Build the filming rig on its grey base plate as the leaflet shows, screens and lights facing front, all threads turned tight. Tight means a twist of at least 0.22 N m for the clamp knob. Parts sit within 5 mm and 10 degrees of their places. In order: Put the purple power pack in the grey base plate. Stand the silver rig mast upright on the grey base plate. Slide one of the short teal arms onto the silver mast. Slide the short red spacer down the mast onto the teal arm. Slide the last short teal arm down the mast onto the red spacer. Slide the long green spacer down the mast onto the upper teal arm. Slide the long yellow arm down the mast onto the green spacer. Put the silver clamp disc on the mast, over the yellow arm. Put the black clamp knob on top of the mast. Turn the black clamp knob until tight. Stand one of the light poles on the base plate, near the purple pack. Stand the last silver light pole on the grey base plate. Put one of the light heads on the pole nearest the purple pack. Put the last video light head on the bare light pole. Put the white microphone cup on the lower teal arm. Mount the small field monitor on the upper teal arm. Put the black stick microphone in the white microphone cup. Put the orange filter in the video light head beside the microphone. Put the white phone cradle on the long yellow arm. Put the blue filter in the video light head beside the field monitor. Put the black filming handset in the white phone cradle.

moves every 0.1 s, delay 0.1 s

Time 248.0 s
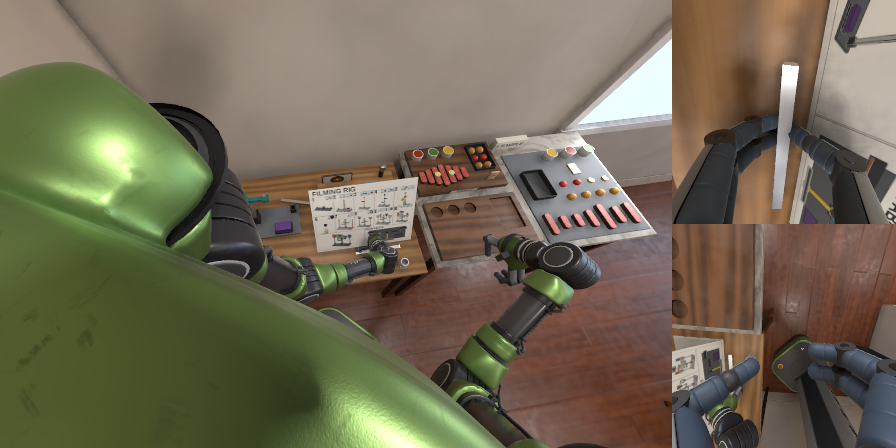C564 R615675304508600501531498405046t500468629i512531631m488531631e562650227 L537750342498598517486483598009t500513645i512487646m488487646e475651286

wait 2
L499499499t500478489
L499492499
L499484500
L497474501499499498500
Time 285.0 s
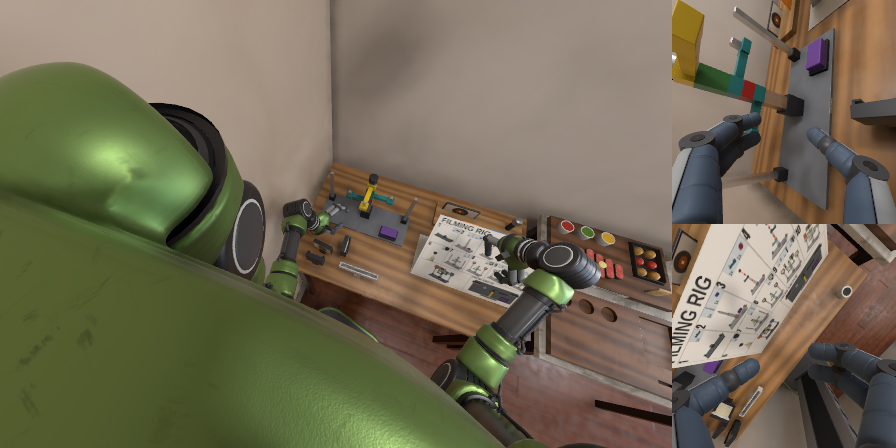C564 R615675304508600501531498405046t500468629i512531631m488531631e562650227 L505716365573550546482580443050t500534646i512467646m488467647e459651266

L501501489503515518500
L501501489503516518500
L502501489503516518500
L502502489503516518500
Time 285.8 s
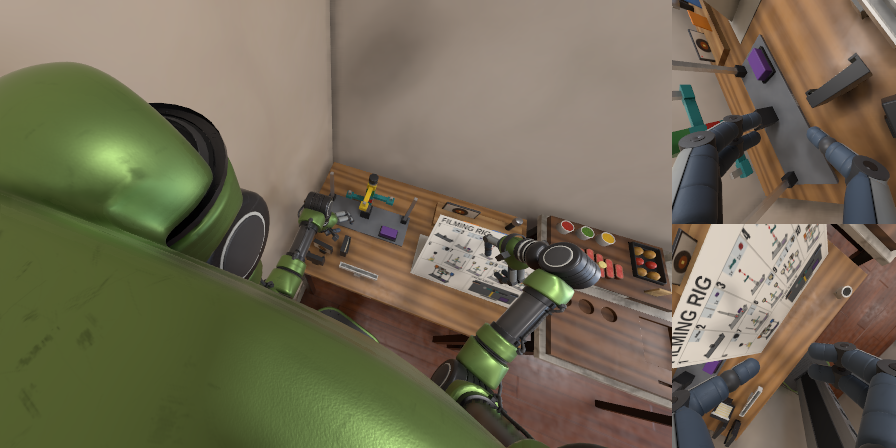C564 R615675304508600501531498405046t500468629i512531631m488531631e562650227 L506718357557578525429563467050t500534646i512467646m488467647e457651269

L502502487503516518500
L502502487503516517500
L502502487504516517500
L502502487504517517500
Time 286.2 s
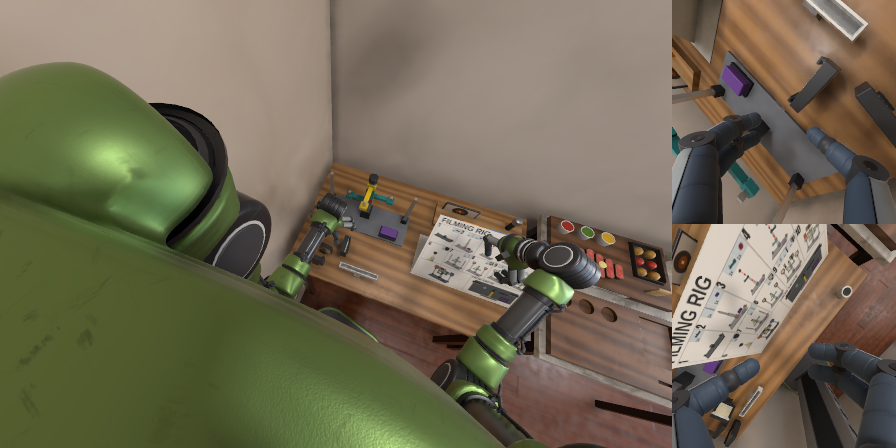C564 R615675304508600501531498405046t500468629i512531631m488531631e562650227 L506720353543588518413546485050t500534646i512467646m488467647e456652270

L502502486504517517500
L502502486503517517500
L502502486503517517500
L502503486503516517500
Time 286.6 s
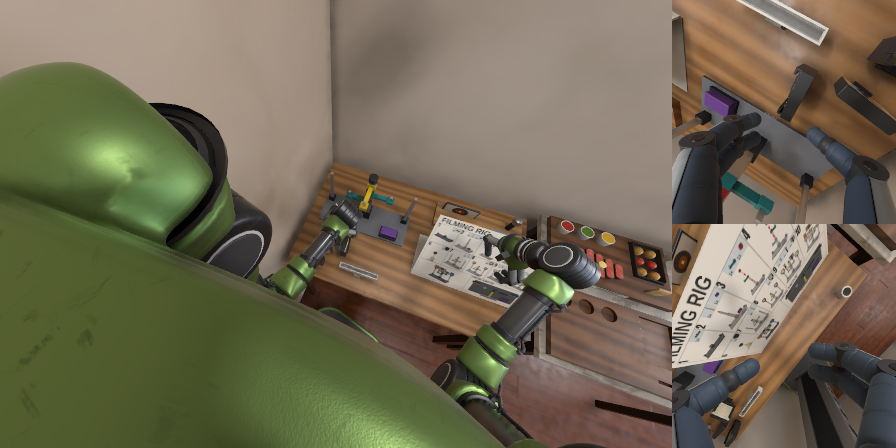C564 R615675304508600501531498405046t500468629i512531631m488531631e562650227 L507721348528595515404528505050t500534646i512467646m488467647e455652272

L502503486504516516500
L501502488503514514500
L501502490503511511500
L501501493502507507500
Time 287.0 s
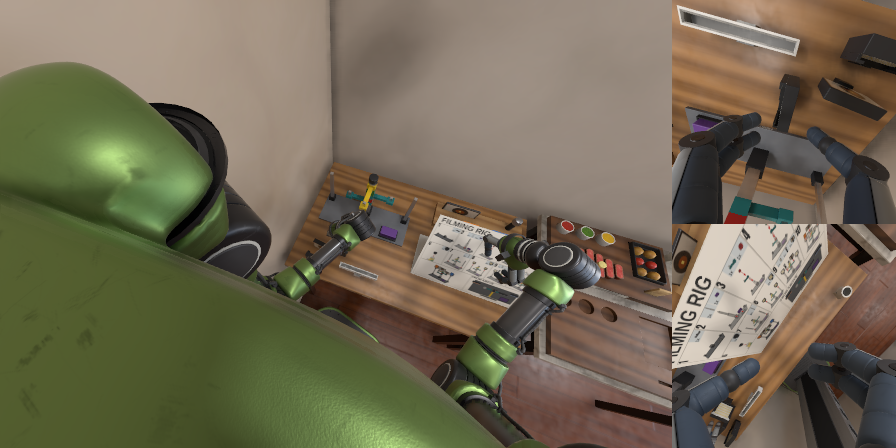C564 R615675304508600501531498405046t500468629i512531631m488531631e562650227 L507722344512598515403508524050t500534646i512467646m488467647e454652274

L500501495501505504500
hold
L499500498500501501500
hold
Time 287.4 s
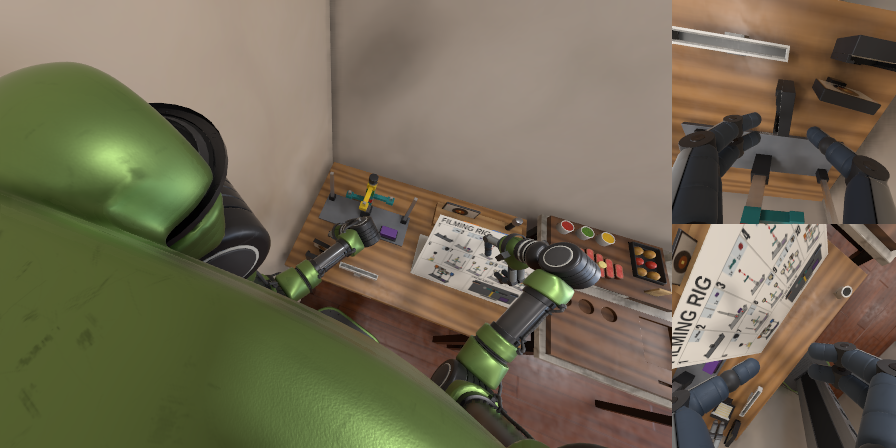C564 R615675304508600501531498405046t500468629i512531631m488531631e562650227 L507722342506598516405501532050t500534646i512467646m488467647e454652274

hold
hold
hold
L499511501t500495500i500505500m500505500
L499523502
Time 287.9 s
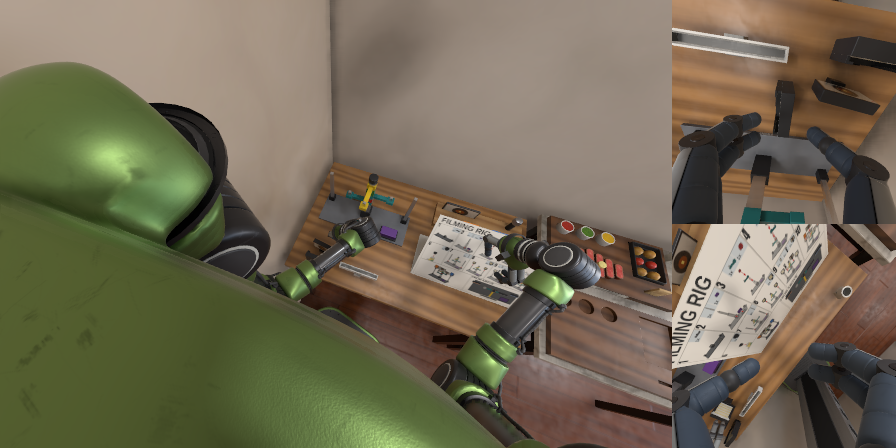C564 R615675304508600501531498405046t500468629i512531631m488531631e562650227 L507723342506598516405500532050t500534646i512467646m488467647e454652274

L499530503t500495500i500505500m500505500
L500528503t500495500i500505500m500505500
L500522503t500495500i500505500m500505500
L500516502t500495500i500505500m500505500
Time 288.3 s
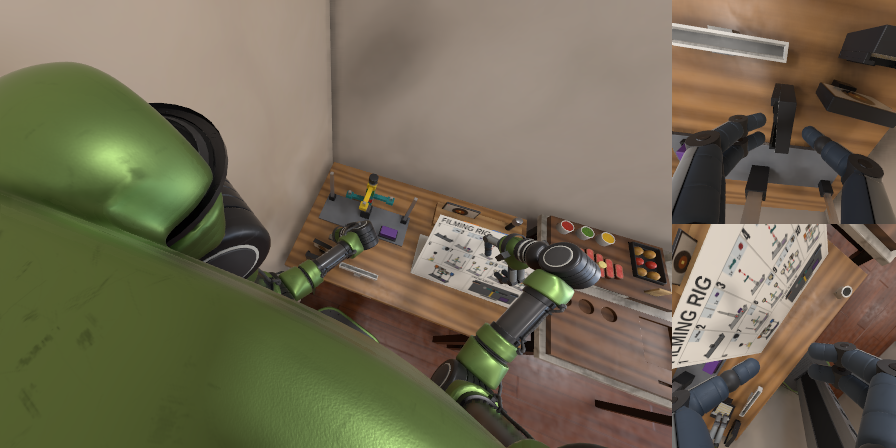C564 R615675304508600501531498405046t500468629i512531631m488531631e562650227 L507732343506599516405500531038t500528646i512473646m488473647e457652276

L500510501t500495500i500505500m500505500
L500506500t500495500i500505500m500505500
Lt500495500i500505500m500505500
Lt500495500i500505500m500505500
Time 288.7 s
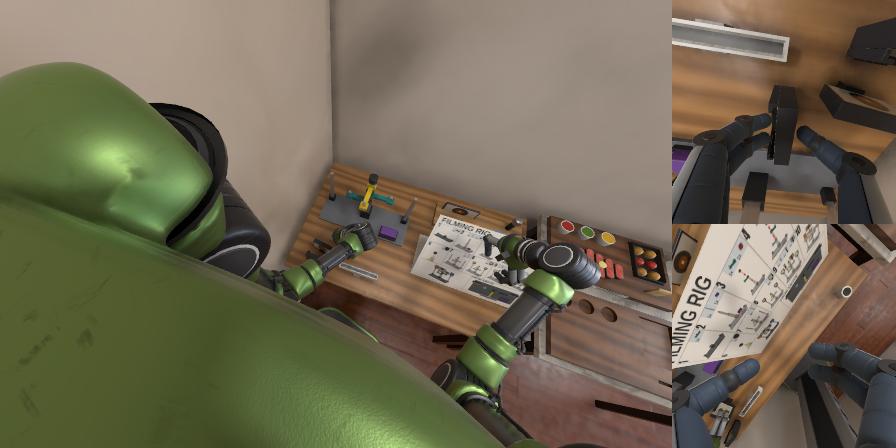C564 R615675304508600501531498405046t500468629i512531631m488531631e562650227 L508736344506598516405500532028t500523646i512478646m488478647e458652277

Lt500495500i500505500m500505500
Lt500495500i500505500m500505500
Lt500495500i500505500m500505500
Lt500499500i500505500m500505500
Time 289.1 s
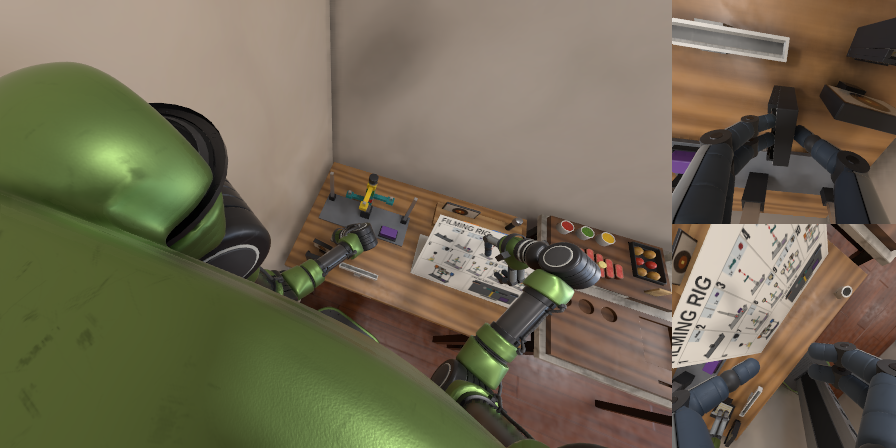C564 R615675304508600501531498405046t500468629i512531631m488531631e562650227 L508736344506598516405500531017t500517646i512484647m488483647e458652277

Lt500494497i500504498m500504498
Lt500484492i500511495m500511495
Lt500475487i500517492m500517492
Lt500475486i500519491m500519491
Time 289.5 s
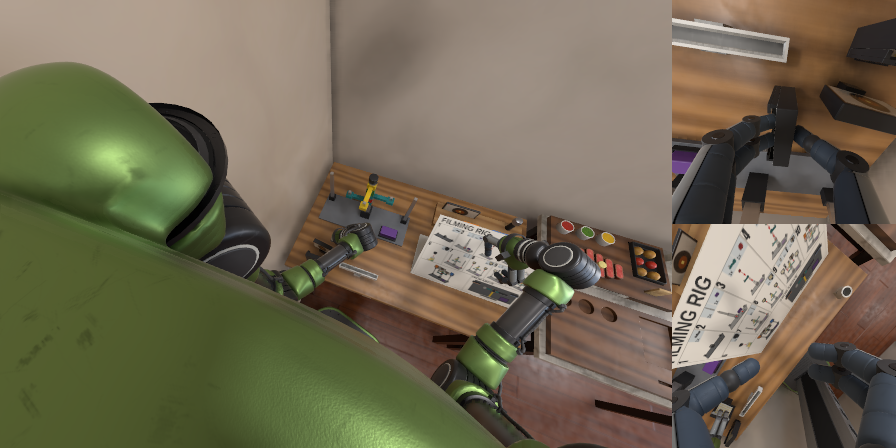C564 R615675304508600501531498405046t500468629i512531631m488531631e562650227 L507736344506598516405500531013t500515645i512485646m488485646e458652277

Lt500476488
Li500520491m500520491
Lt500477489
L499498499
L499492499
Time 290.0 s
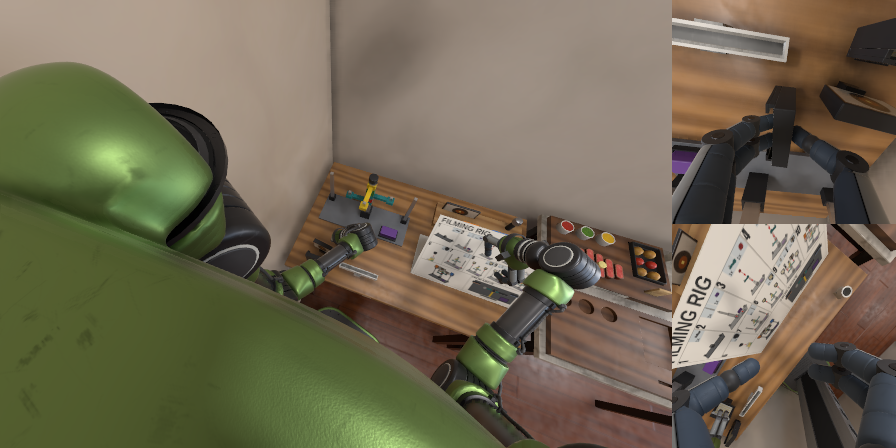C564 R615675304508600501531498405046t500468629i512531631m488531631e562650227 L508736344506598516405500531012t500514644i512485646m488485646e458652277

L500484499
L504475499500502500500
L509469499500504500500
L519466498500507500500
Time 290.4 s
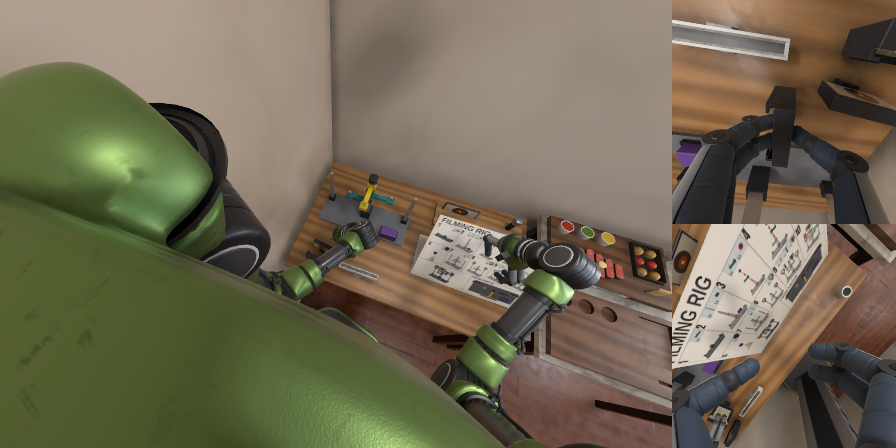C564 R615675304508600501531498405046t500468629i512531631m488531631e562650227 L508730344506599516405500533012t500514644i512485646m488485646e457652276

L529464497500510500500
L542464495500515500500
L550465495500518500500
L554467496500520500500
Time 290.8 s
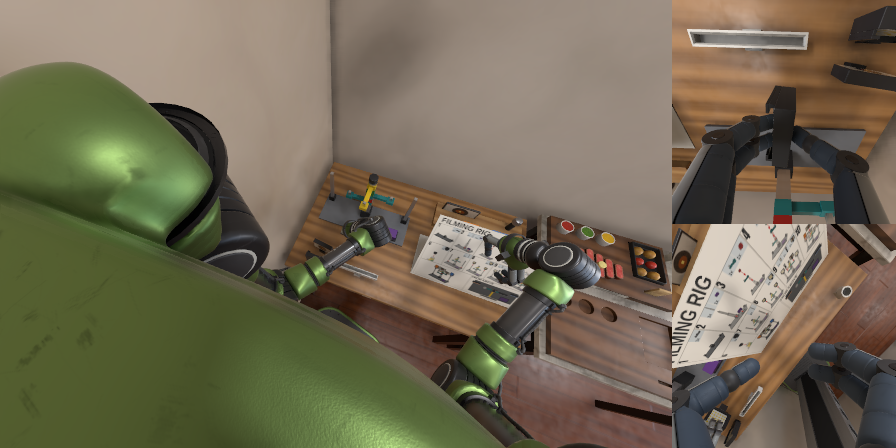C564 R615675304508600501531498405046t500468629i512531631m488531631e562650227 L519718343508598515411500545012t500514644i512485646m488485646e459652278

L554468500500521500500
L550469505500522500500
L546470509500523500500
L542472514500524499500
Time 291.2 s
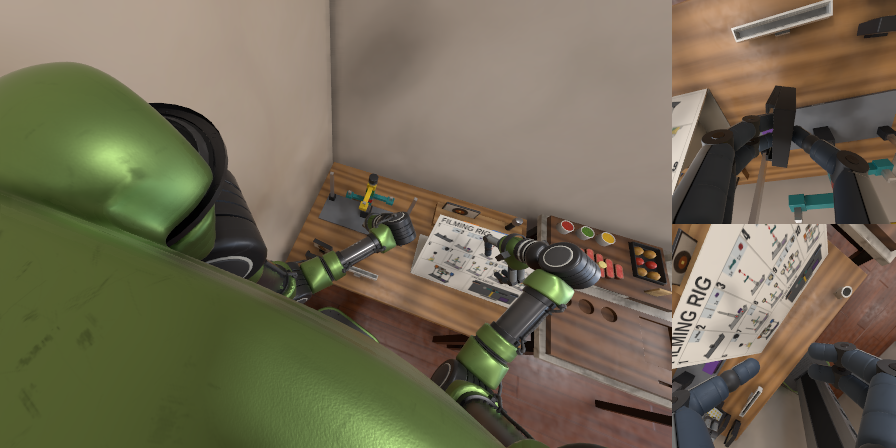C564 R615675304508600501531498405046t500468629i512531631m488531631e561650227 L537708343511599513425500566012t500514644i512485646m488485646e467652283

L539473518500524499500
L538473520500524499500t500478490
L537473521500523500500
L536474521501523500500
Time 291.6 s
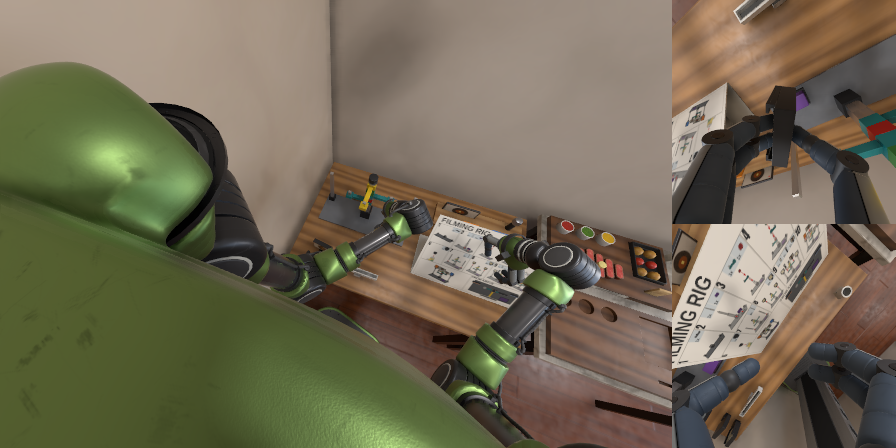C564 R615675304508600501531498405046t500468629i512531631m488531631e561650227 L552698349515599509447500585012t500514644i512485646m488485646e476650287

L536474521501523500500
L534474521500524499500
L532474522500524499500
L529475523500524499500
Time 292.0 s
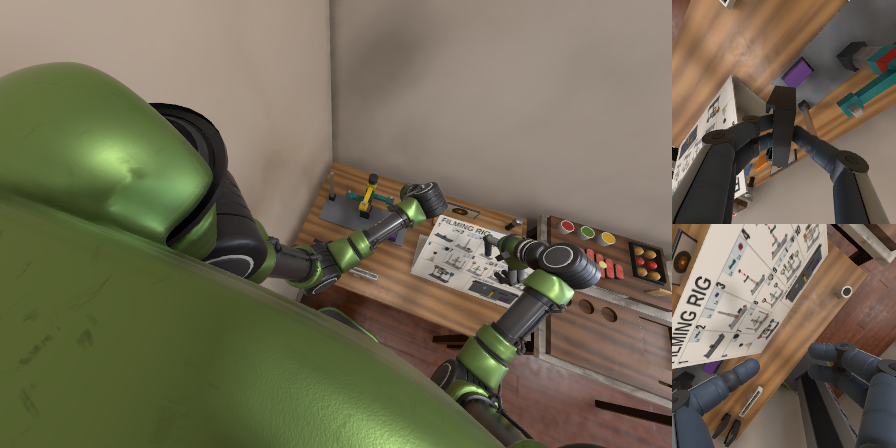C564 R614675303508600501531498405046t500468629i512531631m488531631e561650227 L564690356516599504473500596012t500514644i512485646m488485646e485648293

L526476524501523499500
L524477525501523499500
L523477525500523499500
L523477525500523500500
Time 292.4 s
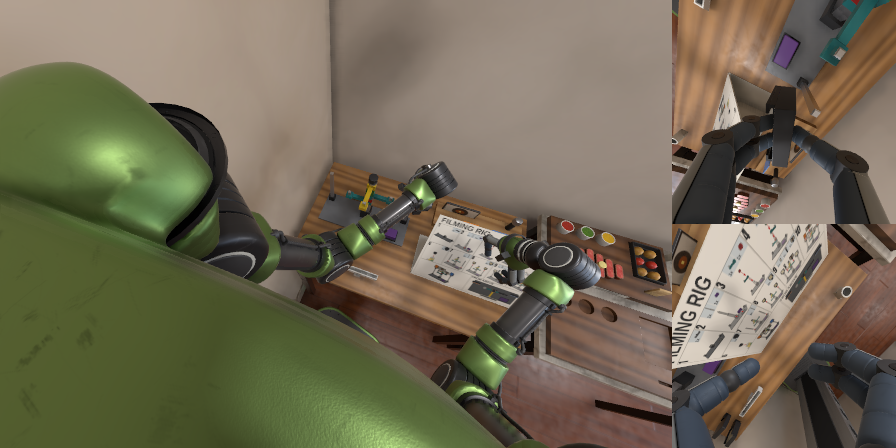C564 R614675303508600501531498405046t500468629i512531631m488531631e561650227 L574682365517598500500500600012t500514644i512485646m488485646e492644299

L522478525500523500500
L519484522501521499500
L515491518501517499500
L510498512500512499500
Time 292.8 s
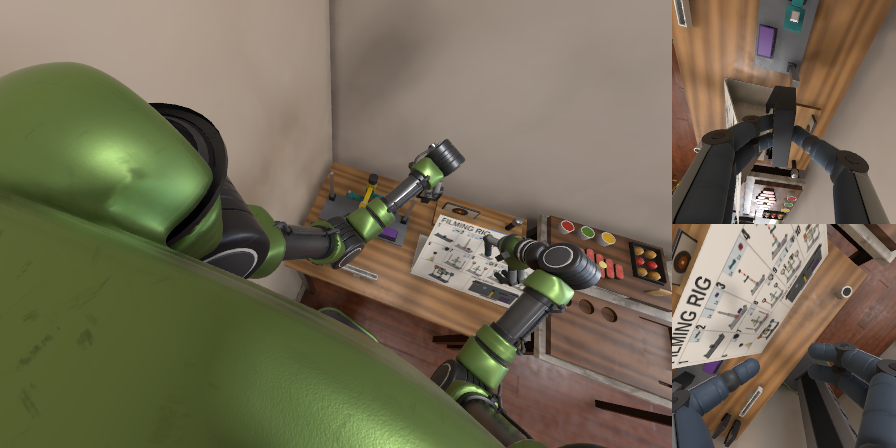C564 R614675303508600501531498405046t500468629i512531631m488531631e561650227 L582676373516599495527500596012t500514644i512485646m488485646e499639307

L506503507500507500500
L503504504500504500500
hold
L500501500
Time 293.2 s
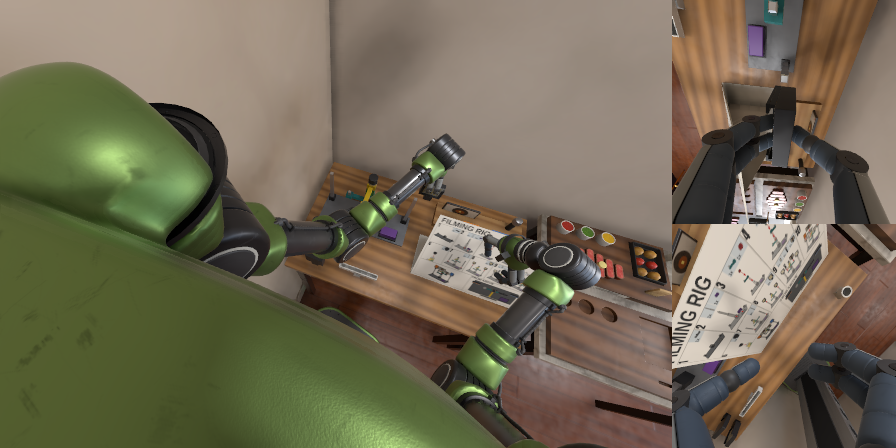C564 R614675303508600501531498405046t500468629i512531631m488531631e561650226 L584677375516599494535500594012t500514644i512485646m488485646e501636310

L499500499500500499500
hold
Lt500479490i500521490m500521490
hold
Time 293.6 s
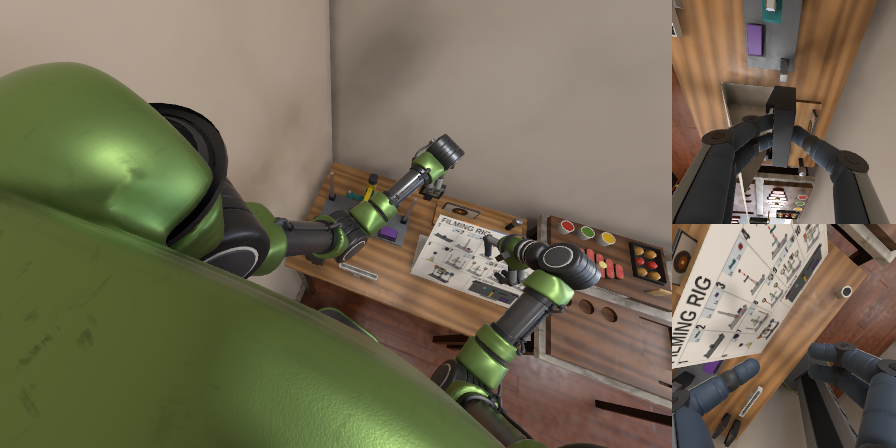C564 R614675303508600501531498405046t500468629i512531631m488531631e561650227 L585677376516598494536500593012t500514644i512485646m488485646e501636310

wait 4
L498499499
hold
hold
hold
L491503503499501501500
L483506505498501502500
L479509507497501502500
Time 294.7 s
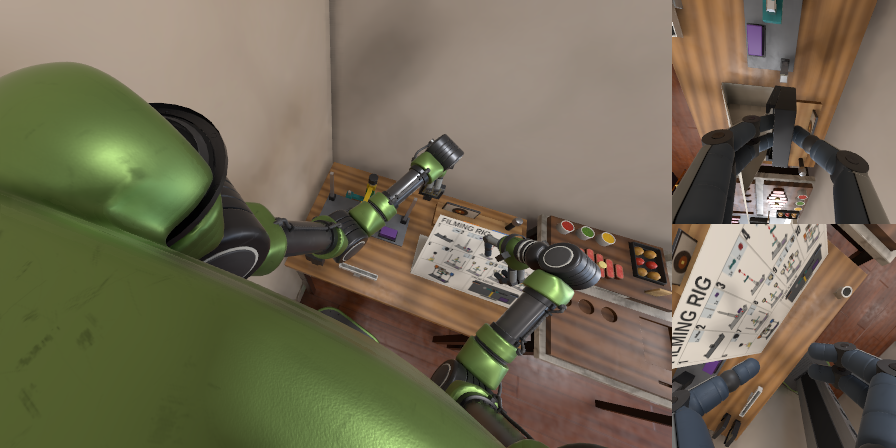C564 R614675303508600501531498405046t500468629i512531631m488531631e561650227 L584677376516598493536500593012t500514644i512485646m488485646e501637310

L480508507497500501500
L484506505497500501500
L489504503
L494504501
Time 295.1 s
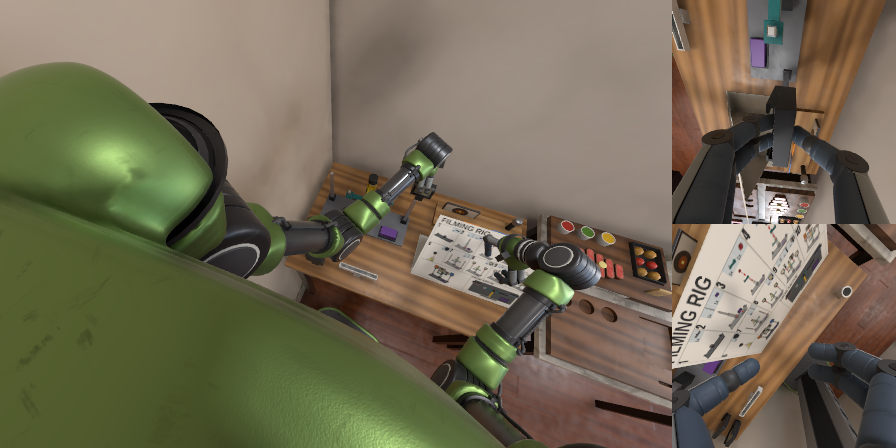C564 R614675303508600501531498405046t500468629i512531631m488531631e561650226 L577680378514598490536505593012t500514644i512485646m488485646e498638311

L497506500
L499508499
L499510499
L499512499
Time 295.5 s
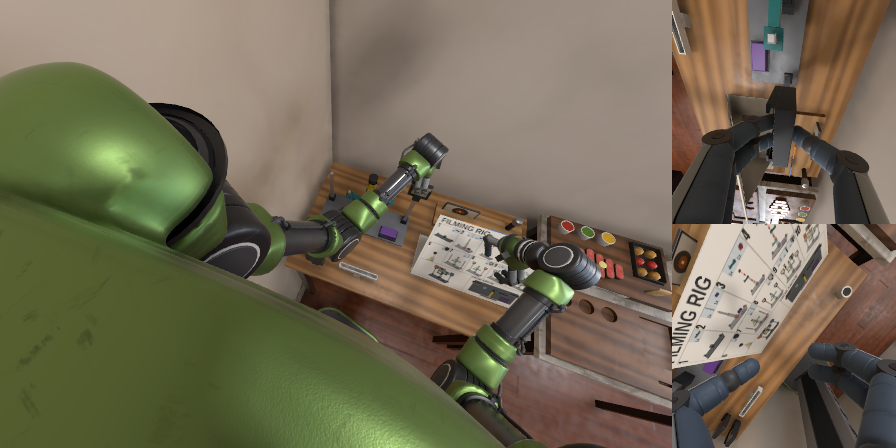C564 R614675303508600501531498405046t500468629i512531631m488531631e561650227 L576683379514598489536506593012t500514644i512485646m488485646e497638311

L499513499
L499512499
L499509498
hold
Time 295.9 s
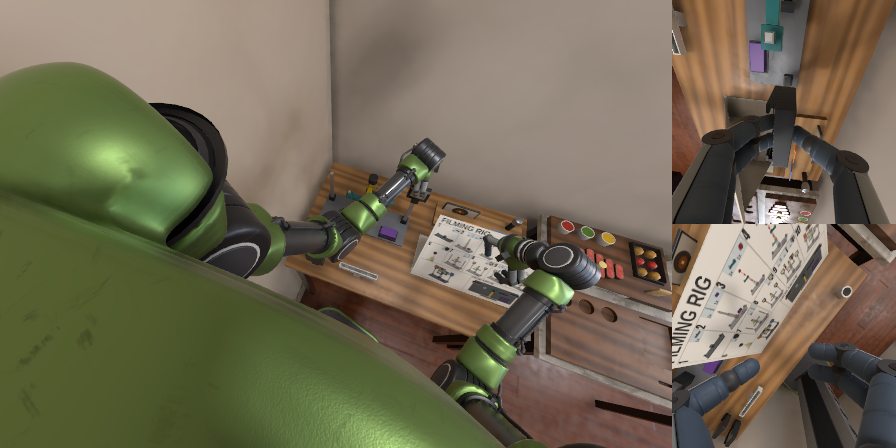C564 R614675303508600501531498405046t500468629i512531631m488531631e561650226 L576687379514598489536506593012t500514644i512485646m488485646e497638311

L498502498
hold
hold
hold
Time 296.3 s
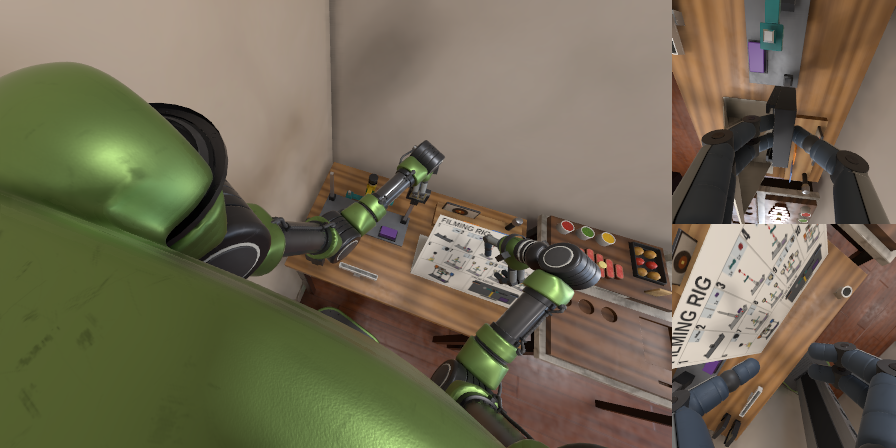C564 R614675303508600501531498405046t500468629i512531631m488531631e561650227 L576689378514598489536505593012t500514644i512485646m488485646e497638311

L499499500t500484494i500516493m500516493
Lt500495498i500506498m500506498
Lt500501500i500499500m500499500
L499499499t500502500i500498500m500498500
Lt500502500i500496500m500496500
L499498499t500503500i500496500m500496500
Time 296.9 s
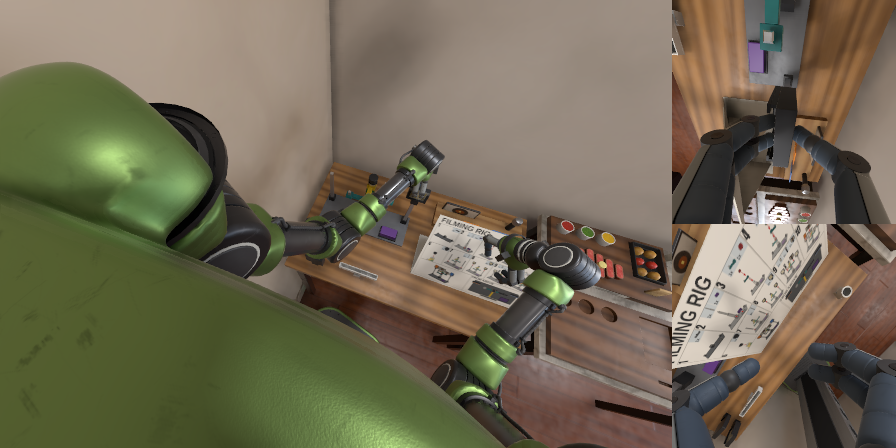C564 R614675303508600501531498405046t500468629i512531631m488531631e561650227 L576688378514598489536505593016t500517645i512484646m488484646e497638311

L498492499t500513500i500488500m500488500
L497484500t500516500i500485500m500485500
L495475501
L495467501
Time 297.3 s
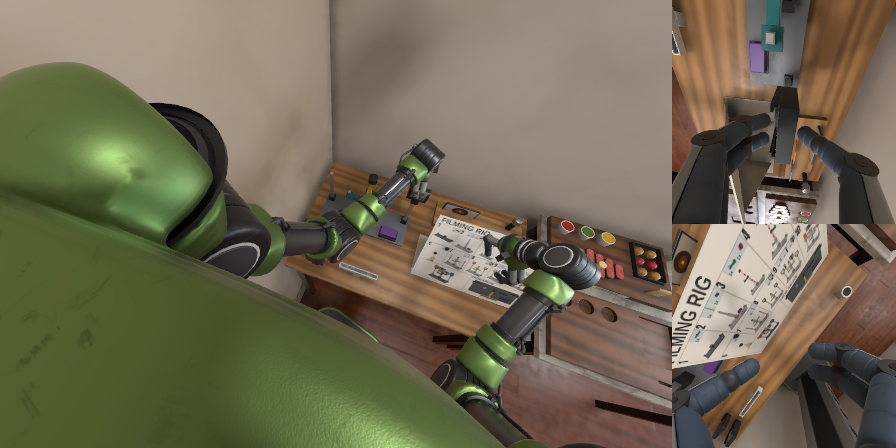C564 R614675303508600501531498405046t500468629i512531631m488531631e561650227 L576687378514598489536505593030t500524645i512477646m488477646e497638311

L495460501t500503500m500497500
L495457501
L496459500
L497465500
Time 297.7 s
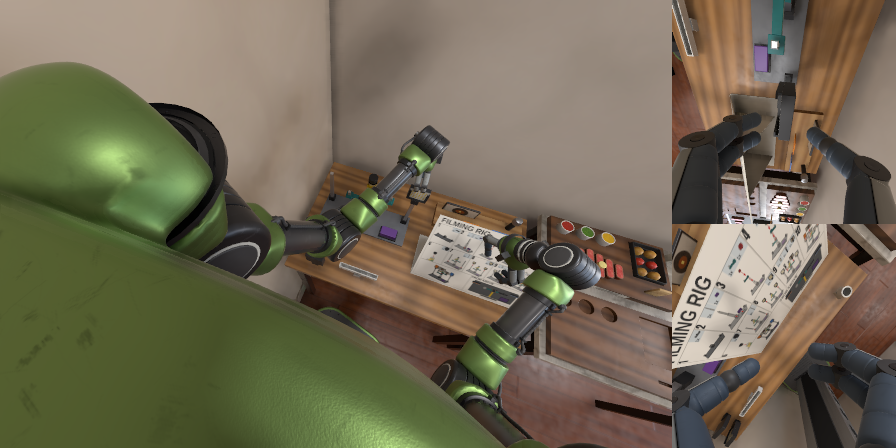C564 R614675303508600501531498405046t500468629i512531631m488531631e561650227 L574674379514598489536505593050t500534645i512467646m488467646e497638312

L499477499
L499488499
hold
hold
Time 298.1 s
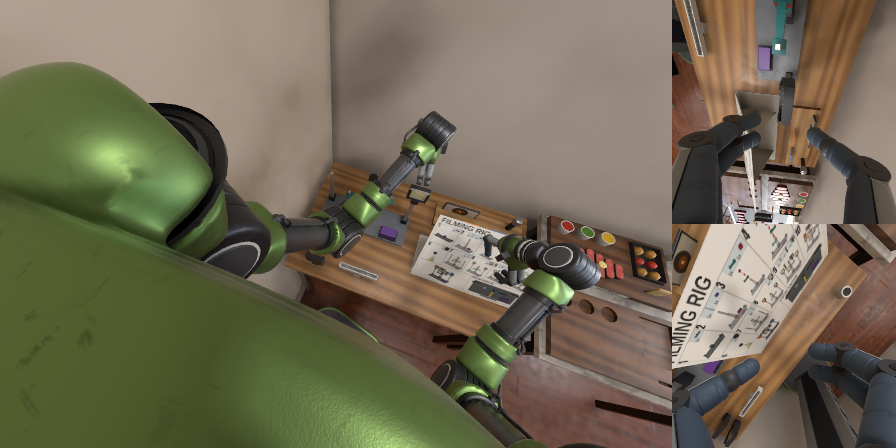C564 R614675303508600501531498405046t500468629i512531631m488531631e561650227 L574665379514598489536505593050t500534645i512467646m488467646e499636313

hold
hold
B501495500
B503487500
B506477500
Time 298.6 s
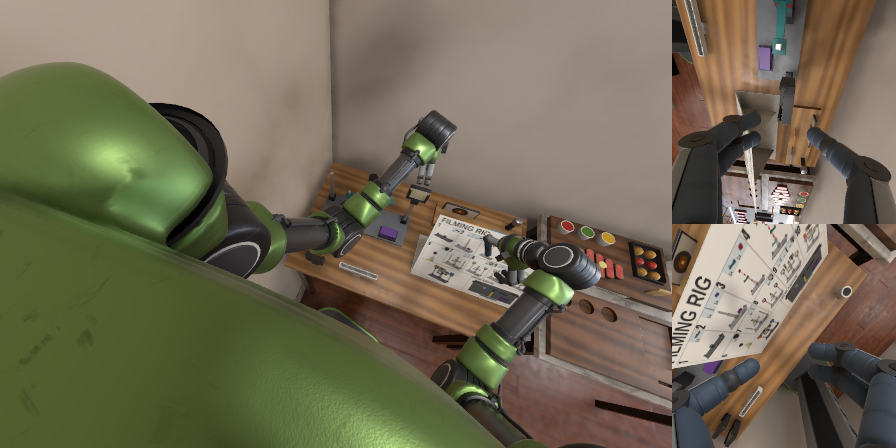C564 R615674303508600501531498405046t500468629i512531631m488531631e562650226 L574665379514598489536505593050t500534645i512467646m488467646e499636313

B509468500
B511459499
B513453499
B514447499
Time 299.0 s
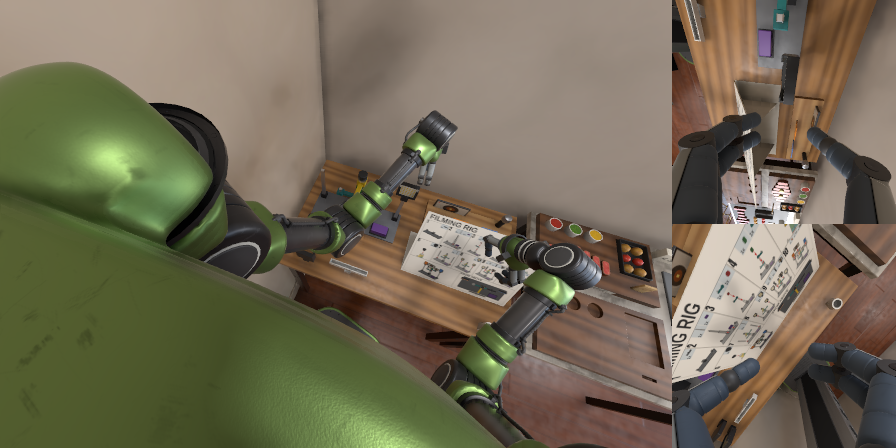C564 R616674303508600500531498405046t500468629i512531631m488531631e563650226 L575665379514598489536506593050t500534645i512467646m488467646e501636313

L499499499 B515443500
B516440500
R499499499 B517439499
B516438499
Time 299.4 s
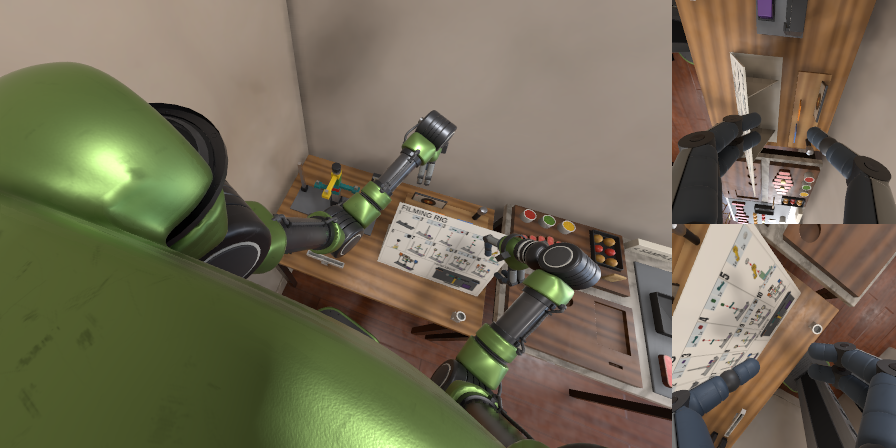C564 R615675303508600501531498405046t500468629i512531631m488531631e561650227 L574665379514598489536505593050t500534645i512467646m488467646e499636314

B516440499
B515443500
B514447500
B513453500
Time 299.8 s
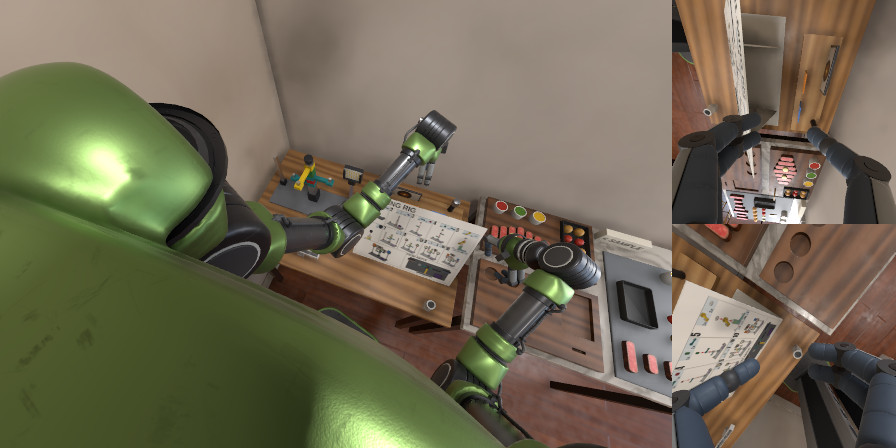C564 R614675304508600501531498405046t500468629i512531631m488531631e560650227 L574665379514598489536505593050t500534645i512467646m488467646e498636314

B511460499
B508468499
B506476500
B504486500
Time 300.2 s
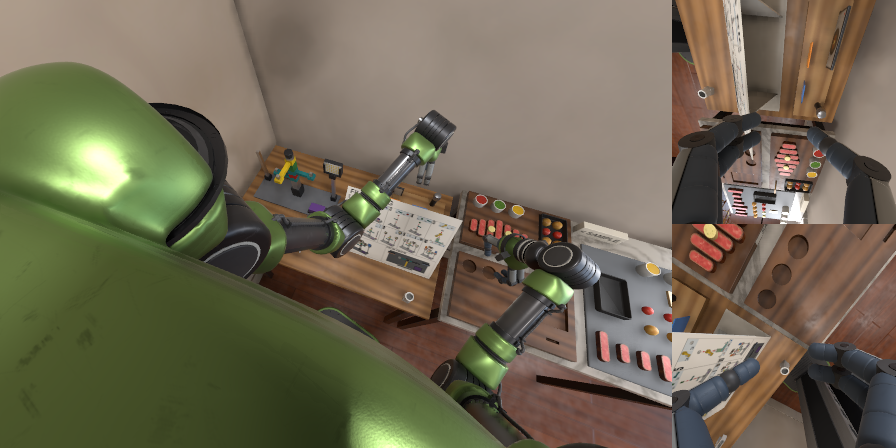C564 R614675304508600501531498405046t500468629i512531631m488531631e561650226 L573665379513598489536505593050t500534645i512467646m488467646e499636313

B502494500
hold
hold
hold
